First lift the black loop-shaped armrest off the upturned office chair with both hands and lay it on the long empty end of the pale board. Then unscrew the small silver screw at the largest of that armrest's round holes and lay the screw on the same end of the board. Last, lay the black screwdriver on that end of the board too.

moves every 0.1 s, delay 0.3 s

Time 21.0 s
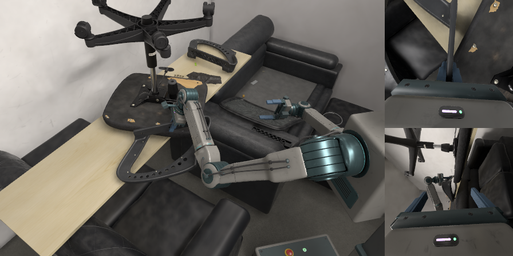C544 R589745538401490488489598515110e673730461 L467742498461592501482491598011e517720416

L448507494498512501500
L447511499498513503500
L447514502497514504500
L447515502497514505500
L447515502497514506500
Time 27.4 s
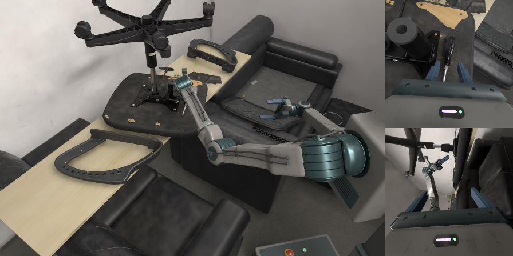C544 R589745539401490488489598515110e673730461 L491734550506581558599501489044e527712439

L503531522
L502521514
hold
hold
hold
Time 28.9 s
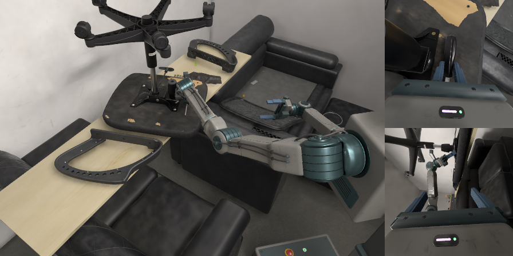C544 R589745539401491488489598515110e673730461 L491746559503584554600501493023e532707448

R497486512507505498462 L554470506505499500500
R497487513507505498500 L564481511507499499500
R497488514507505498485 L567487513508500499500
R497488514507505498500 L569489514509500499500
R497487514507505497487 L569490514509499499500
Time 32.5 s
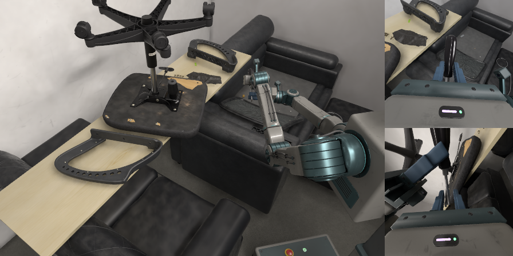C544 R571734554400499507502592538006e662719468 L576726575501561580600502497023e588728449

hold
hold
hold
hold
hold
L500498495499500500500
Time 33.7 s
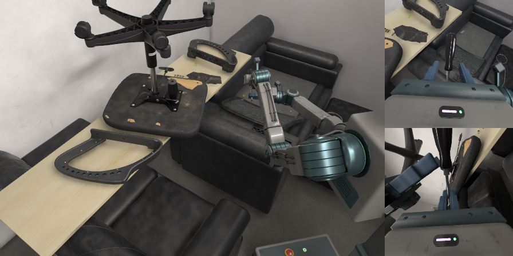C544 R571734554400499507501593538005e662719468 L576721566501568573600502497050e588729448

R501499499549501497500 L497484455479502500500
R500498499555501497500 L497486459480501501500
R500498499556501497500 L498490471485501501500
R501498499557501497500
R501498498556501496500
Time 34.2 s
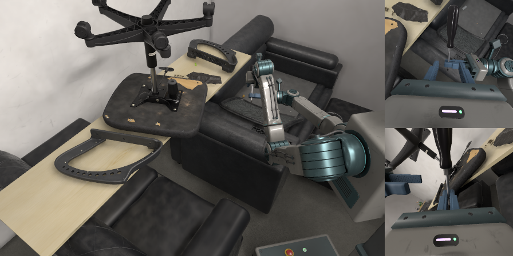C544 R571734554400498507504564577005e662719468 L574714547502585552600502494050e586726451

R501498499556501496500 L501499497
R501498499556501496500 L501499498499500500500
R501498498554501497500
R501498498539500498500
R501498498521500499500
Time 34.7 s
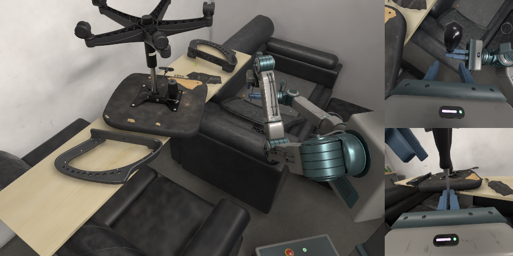C544 R571734554400498507507487599005e662719469 L574713543502589546600502493050e586725452

R501498499
hold
hold
L501498499500500500460
L501498499500500500460
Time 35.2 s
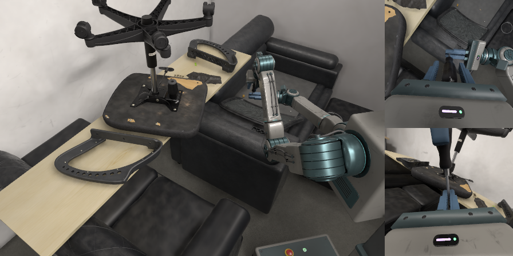C544 R571734554400498506506455589005e662718469 L574713543502589545600502493050e586725452

L501498499500500500460
hold
L500499499500500500470
hold
R501498499500500500535
hold
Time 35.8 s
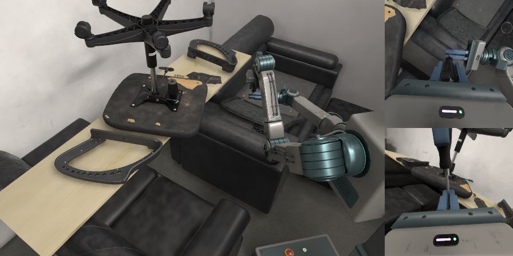C544 R571734554400498506506455589005e662718469 L574713543502589545600501493030e586725453

hold
R501498498 L501498499
hold
hold
hold
hold
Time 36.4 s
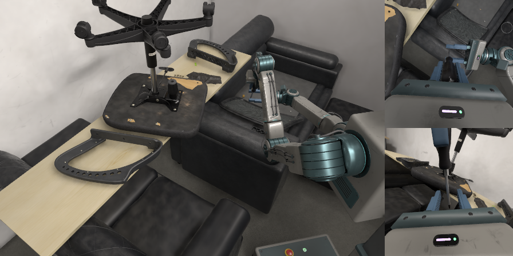C544 R571734554400498506506455589040e662718469 L574713543502589545600501493030e586725453

hold
hold
R501498498
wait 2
L478498499501501501500
L455496498502502502500
L438491490504506505500
L434486480506510508500
R500498498 L437482472507514511500
L439480468508516513500
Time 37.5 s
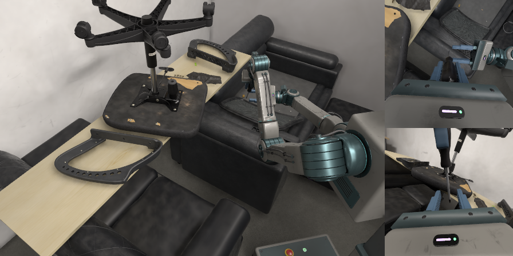C544 R571734554400498506506455589040e662719469 L563712543501589547600504491030e575725452

L441479467508516514500
L441479467509516514500
L440480467509517514500
L440480467509517514500
L441480466509517514500
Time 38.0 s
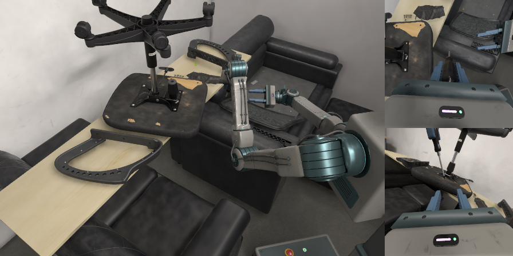C544 R571734554400498506506455589040e662719468 L536705531497582557593523471030e545726439

L442480466508517514500
L444482466507517513500
L445484467505517513500
L446487467503518512500
L446490466501518511500
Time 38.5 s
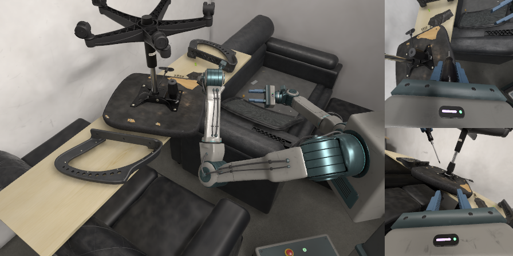C544 R571734554400498506506455589040e662719469 L511698517497574567577545454030e512716412

L447493466499518510500
L448495465498517510500
L449497466496517509500
L450500465494517509500
L451503465491517509500
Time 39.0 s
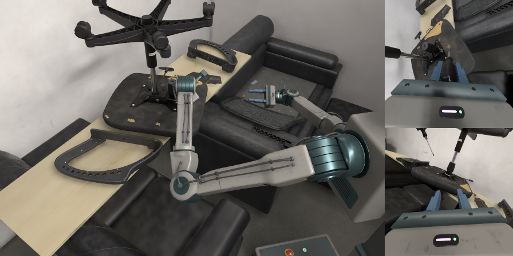C544 R571734554400498506506455589040e663718469 L488695504503573568554556437030e492693384

L451506465489517509500
L452509465487517508500
L453511464486517508500
L454513464485517508500
L454514463484517509500
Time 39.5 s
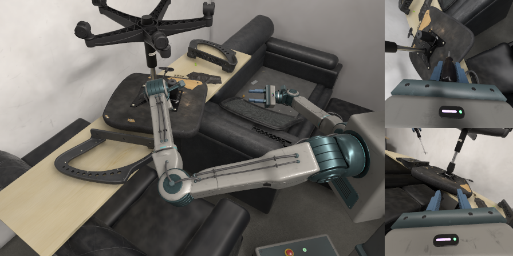C544 R571734554400498506506455589040e663718469 L466697490509582557530552420030e487678375

L454514464483517508500
L454514464483517508500
L454513464483517508500
L454513464484517509500
R501498498 L454512464484517509500
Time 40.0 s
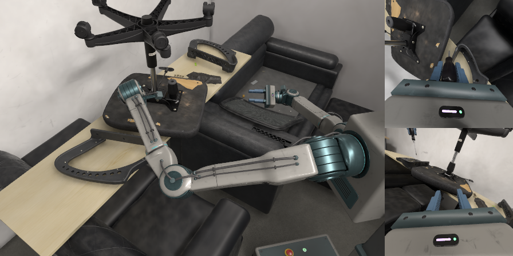C544 R571734554400498506506455589040e663719469 L446703475511593535503535406030e488682385

L454512464484517509500
L454512465483517509500
L458515468484515508500
L470523476488512506500
L482529485492507504500
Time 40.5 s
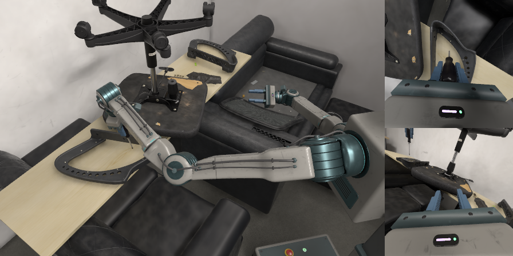C544 R571734554400498506506455589040e663719468 L425709460505599512476513404030e489681399

L493523492496504503500
hold
L501502498
R502498499
hold
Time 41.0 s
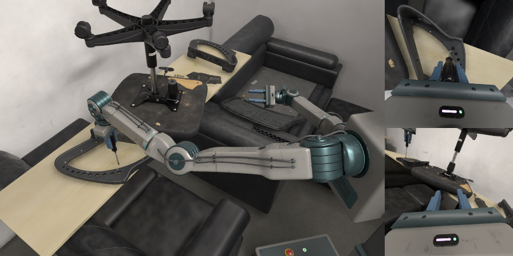C544 R571734554400498506506455589040e663719468 L416719454501600500465500406030e490681405

hold
hold
L497503498
L493508497
L494511497
L497510498
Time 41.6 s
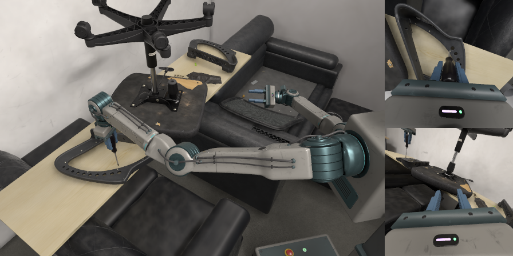C544 R571734554400498506506455589040e663719469 L416719454500600500465500406030e490681405

L501507498
L502504498
L502502498
L502501499
L503501499
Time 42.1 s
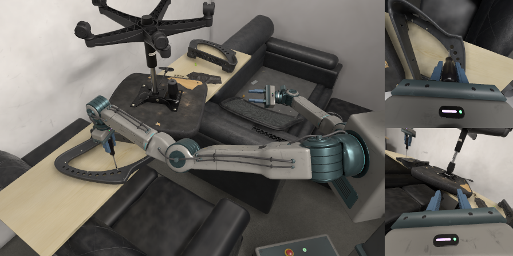C544 R571734554400498506506455589040e663719469 L414723454500600500465500406030e491680407

hold
hold
hold
hold
L502498499
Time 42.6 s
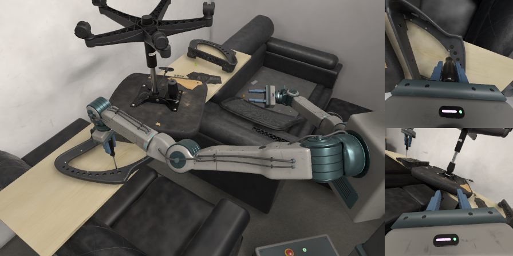C544 R571734554400498506506455589040e663719469 L414724454500600500465500406030e491681407

L502495499
L502494499
L503493499
L503495499
L503498499
L502501499
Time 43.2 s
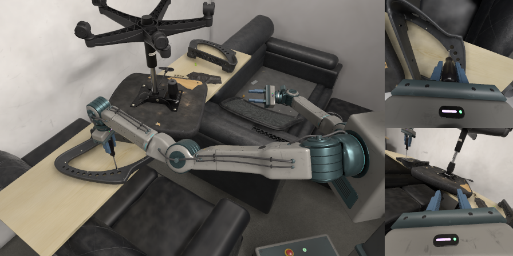C544 R571734554400498506506455589040e663719469 L414723454500600500465500406030e491680407

L502502499
L502502499
hold
L503500498
hold
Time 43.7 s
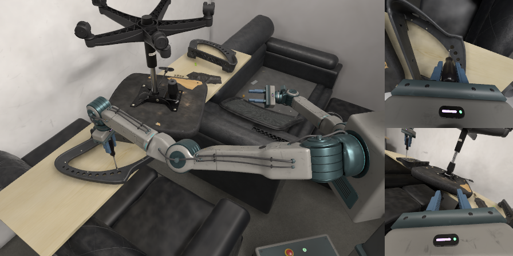C544 R571734554400498506506455589040e663719469 L414724454500600500465500406030e491680407

hold
hold
L502497499
L502495499
L502494498
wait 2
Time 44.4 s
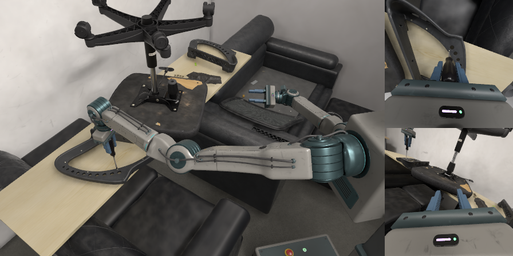C544 R571734554400498506506455589040e663719469 L414724454500600500465500406030e491681407

L503498498
L502500498
L502501498
L502501499
L503501499
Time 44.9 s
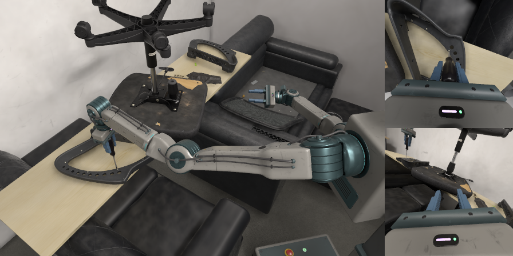C544 R571734554400498506506455589040e663719469 L414723454500600500465500406030e491681406

hold
hold
hold
hold
L502497499
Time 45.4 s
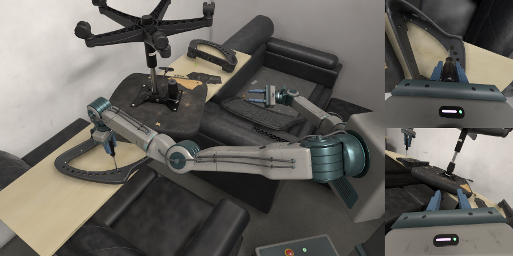C544 R571734554400498506506455589040e663719469 L414724454500600500465500406030e491681406

L502495499
L502494499
L503494499
hold
L503498499
L502500498
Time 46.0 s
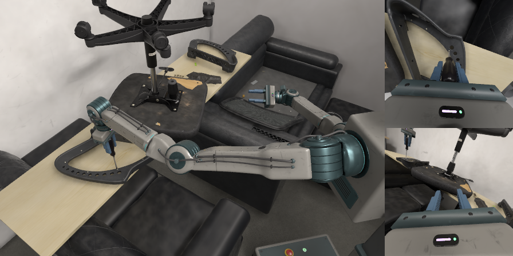C544 R571734554400498506506455589040e663719469 L414724454500600500465500406030e491681406

L502502499
L502502499
L502501499
hold
hold
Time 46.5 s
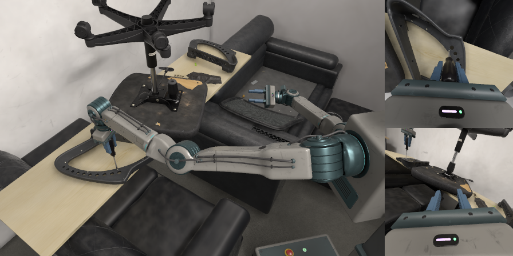C544 R571734554400498506506455589040e663719469 L414724454500600500465500406030e491681406

hold
L502501499
L502503499500496500500
L502503499500477500500
L501503499500455500500
L501503499500437500500
